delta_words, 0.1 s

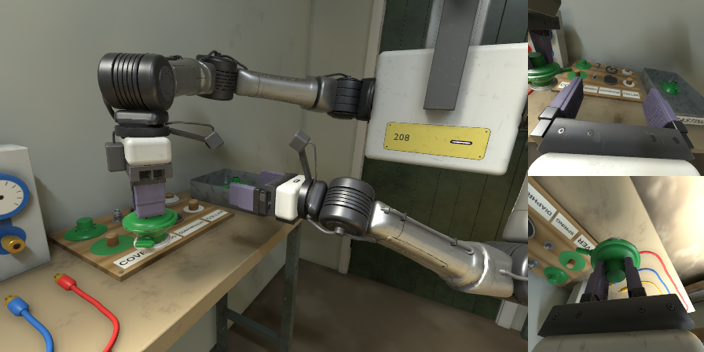R -169 153 371, -1 100 -1, 54 0 -84, 28. L -15 152 470, -87 0 49, 49 0 87, 94. Base. Camera 294, 1 27 96, 100 -4 0

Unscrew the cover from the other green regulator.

R right 25 up 14 away 46 ccw 9 close 28 L down 1
